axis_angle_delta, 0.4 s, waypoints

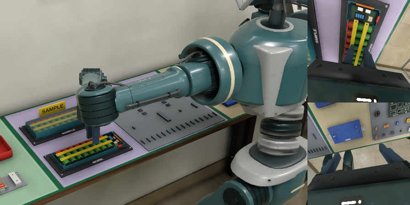R 313 -322 221, -1 -1 -100, -1 -100 1, 110. L 327 406 60, 0 0 -100, -100 1 0, 25. Base. Camera -740 1025 934, 67 -54 -52, -60 -80 5

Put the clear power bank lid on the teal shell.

right position: 0.0 0.0 0.0
left position: 6.1 -8.8 1.4; rotation: 0.20 0.28 -0.94 0.1; gripper: 8.3
base: 0.0 0.0 0.0
